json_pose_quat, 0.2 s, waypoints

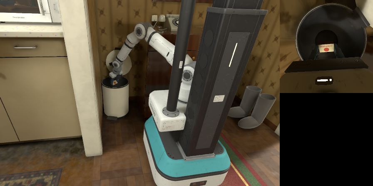R 609 419 353, 34 14 -93, 58 -81 9, 48. Camera -738 451 1010, 85 -17 -50, -17 -98 4
{"arm": {"position": [0.609, 0.419, 0.353], "rotation": [0.014, -0.933, -0.308, -0.185], "gripper": 0.048}}

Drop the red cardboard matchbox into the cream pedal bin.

{"arm": {"position": [0.616, 0.420, 0.334], "rotation": [0.012, -0.935, -0.304, -0.184], "gripper": 0.045}}
